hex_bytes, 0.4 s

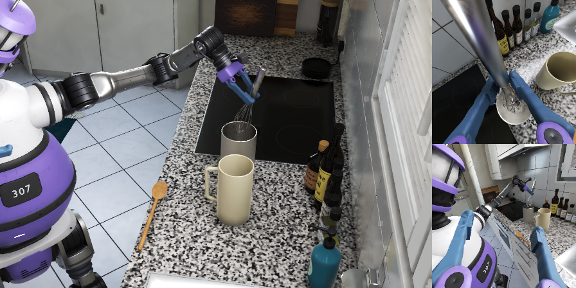R -481 707 964, 57 7 82, 73 41 -55, 100. L 130 856 1378, 63 70 -33, -48 2 -88, 19. Camera 1181, 2 60 80, 100 -3 0

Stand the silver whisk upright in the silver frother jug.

80080080080080080000049A7DCA3B801A497C6FFF
